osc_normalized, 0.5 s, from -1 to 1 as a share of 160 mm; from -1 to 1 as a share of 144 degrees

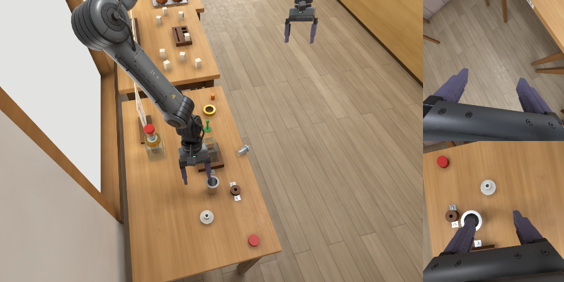R 297 -618 129, 26 -36 -90, -80 -60 1, 73. L 467 69 296, 24 -39 -89, -96 6 -28, 94. Base. Camera 485 -956 944, -21 51 -83, 92 39 1

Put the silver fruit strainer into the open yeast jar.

[0.198, 0.171, 0.008, 0.004, -0.002, 0.029, -0.56, 0.000, 0.000, 0.000, 0.000, 0.000, 0.000, -1.00, 0.000, 0.000, 0.000]
